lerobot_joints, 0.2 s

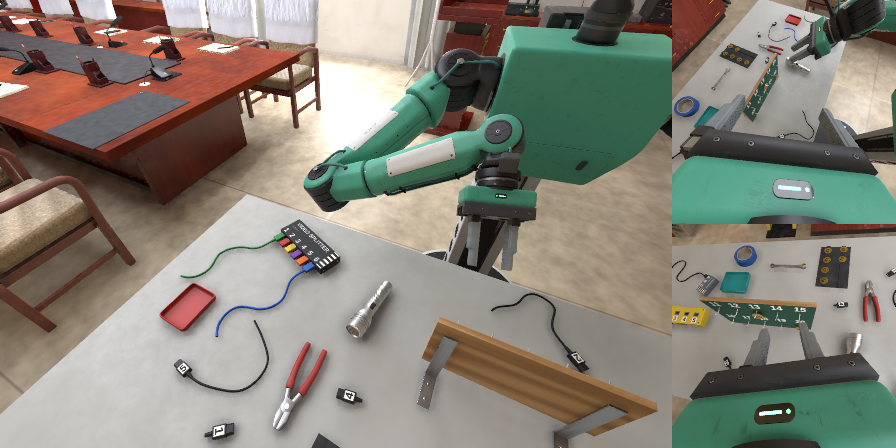R joints 55 38 -52 140 -147 105 64, 513 -136 274, 74 11 -67, 14 -99 -1, 44. L joints 60 43 -21 124 -79 89 -11, 475 146 434, 20 -76 -62, -98 -16 -12, 110. Torso joints 647. Base. Camera 901 -273 676, -68 -24 -70, -32 95 -1
{"right_j1.pos": 55.5, "right_j2.pos": 37.8, "right_j3.pos": -51.7, "right_j4.pos": 140.4, "right_j5.pos": -146.7, "right_j6.pos": 104.6, "right_j7.pos": 63.7, "right_grip.pos": 40, "left_j1.pos": 60.4, "left_j2.pos": 43.0, "left_j3.pos": -21.0, "left_j4.pos": 124.3, "left_j5.pos": -79.1, "left_j6.pos": 89.0, "left_j7.pos": -11.1, "left_grip.pos": 100, "t1.pos": 647.5, "forward.pos": 0.0, "left.pos": 0.0, "turn_left.pos": 0.0}

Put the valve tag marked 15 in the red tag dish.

{"right_j1.pos": 61.5, "right_j2.pos": 31.8, "right_j3.pos": -65.2, "right_j4.pos": 138.1, "right_j5.pos": -150.1, "right_j6.pos": 110.4, "right_j7.pos": 77.3, "right_grip.pos": 40, "left_j1.pos": 60.5, "left_j2.pos": 43.0, "left_j3.pos": -21.0, "left_j4.pos": 124.2, "left_j5.pos": -79.0, "left_j6.pos": 89.1, "left_j7.pos": -11.1, "left_grip.pos": 100, "t1.pos": 646.5, "forward.pos": 0.1, "left.pos": 0.0, "turn_left.pos": 0.0}
